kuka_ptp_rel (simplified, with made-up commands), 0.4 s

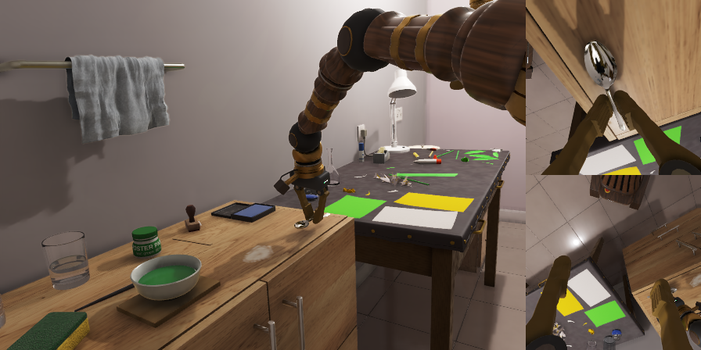R joints 122 6 85 79 121 94 -107, 430 33 330, 0 0 -100, 0 100 0, 100. L joints 108 9 -4 57 14 -41 -71, 636 320 33, 20 -11 -97, 77 64 9, 4. Torso joints 371. Camera -241 549 340, 97 -12 -21, -14 -99 -7

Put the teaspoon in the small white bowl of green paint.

L: PTP_REL {A1 1.48, A2 -0.09, A3 -0.16, A4 0.71, A5 -0.32, A6 -0.71, A7 0.35}
L: GRIP(0.0)
